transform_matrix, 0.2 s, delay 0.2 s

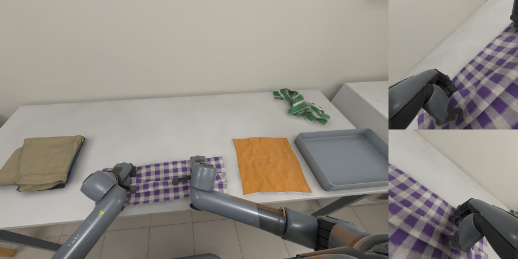R 461 -55 818, 0 1 -100, 100 -7 0, 33, tips 17 25 124, 26 74 125, 6 75 125, -15 72 121. L 462 219 817, 0 2 -100, -100 9 0, 38, tips 17 -20 123, 26 -75 124, 6 -75 124, -15 -72 121. Base. Head -7 49. Camera 126 -9 1488, 66 -8 -75, -12 -99 0
right matrix: 0.065 0.998 -0.003 0.461 0.998 -0.065 0.007 -0.055 0.007 -0.004 -1.000 0.818; gripper: 0.033; thumb: 0.017 0.025 0.124; index: 0.026 0.074 0.125; middle: 0.006 0.075 0.125; ring: -0.015 0.072 0.121
left matrix: -0.092 -0.996 0.002 0.462 -0.996 0.092 0.016 0.219 -0.016 -0.001 -1.000 0.817; gripper: 0.038; thumb: 0.017 -0.020 0.123; index: 0.026 -0.075 0.124; middle: 0.006 -0.075 0.124; ring: -0.015 -0.072 0.121
base: 0.000 0.000 0.000
head: -0.119 0.849

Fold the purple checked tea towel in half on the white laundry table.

right matrix: 0.067 0.998 -0.007 0.461 0.998 -0.067 0.004 -0.056 0.004 -0.008 -1.000 0.813; gripper: 0.056; thumb: 0.017 0.009 0.124; index: 0.026 0.082 0.125; middle: 0.006 0.082 0.125; ring: -0.015 0.079 0.121
left matrix: -0.092 -0.996 0.000 0.462 -0.996 0.092 0.017 0.219 -0.017 0.002 -1.000 0.813; gripper: 0.055; thumb: 0.017 -0.009 0.124; index: 0.026 -0.082 0.124; middle: 0.006 -0.080 0.124; ring: -0.016 -0.080 0.121
